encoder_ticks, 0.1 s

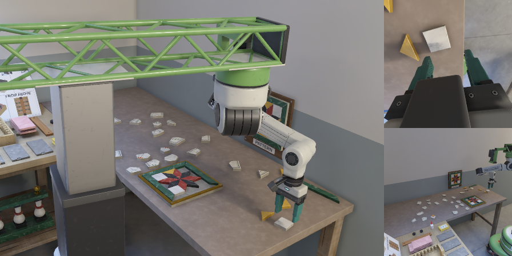R joints -70 79 118 129 -63 -76 -81, 589 32 71, 0 0 -100, 28 -96 0, 62. Torso joints 500. Base. Camera -268 -901 897, 42 82 -40, 90 -43 5
1247,2946,3396,3512,1333,1184,1129,62,500,0,0,2048

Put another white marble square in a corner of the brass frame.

1213,2957,3408,3461,1319,1223,1163,62,501,0,0,2048
